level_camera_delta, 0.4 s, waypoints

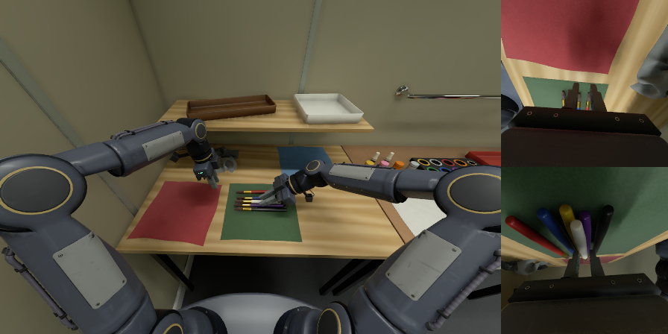R 47 517 384, -76 64 1, -2 0 -100, 19. L -133 462 423, 17 99 0, 2 0 100, 21. Base. Head 0 42. Camera 549, 0 67 74, 100 0 0

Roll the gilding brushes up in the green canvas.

R500496500500500500510 L504503503500500501503 E500500
